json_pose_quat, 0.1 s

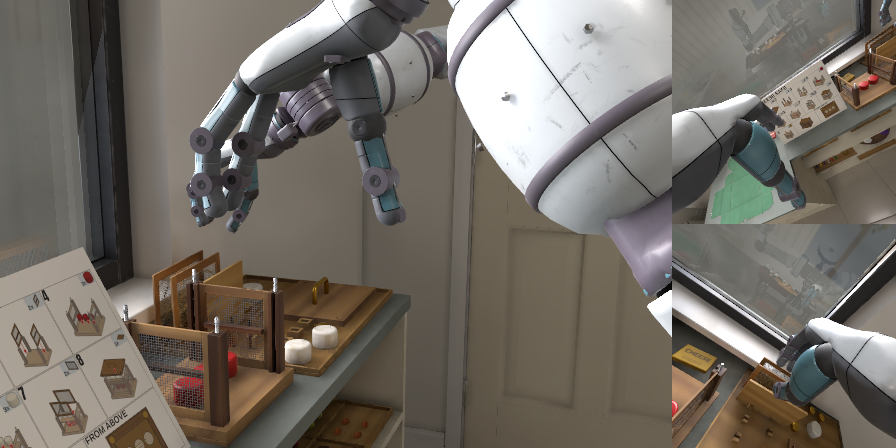R 837 -71 236, 20 1 -98, 98 4 20, 29, tips 22 33 153, 34 82 155, 9 83 154. L 459 546 410, 0 1 -100, -100 2 0, 119, tips 21 14 152, 30 -130 154, 6 -130 154. Base. Camera 230 1171 543, 30 -93 -23, -95 -31 0
{"right": {"position": [0.837, -0.071, 0.236], "rotation": [0.069, 0.690, 0.717, 0.073], "gripper": 0.029, "thumb": [0.022, 0.033, 0.153], "index": [0.034, 0.082, 0.155], "middle": [0.009, 0.083, 0.154]}, "left": {"position": [0.459, 0.546, 0.410], "rotation": [0.002, -0.699, 0.715, 0.002], "gripper": 0.119, "thumb": [0.021, 0.014, 0.152], "index": [0.030, -0.130, 0.154], "middle": [0.006, -0.130, 0.154]}, "base": [0.000, 0.000, 0.000]}

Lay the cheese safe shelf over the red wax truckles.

{"right": {"position": [0.856, -0.110, 0.198], "rotation": [0.089, 0.700, 0.703, 0.090], "gripper": 0.021, "thumb": [0.022, 0.038, 0.153], "index": [0.034, 0.077, 0.155], "middle": [0.009, 0.078, 0.154]}, "left": {"rotation": [0.002, -0.699, 0.715, 0.003]}}
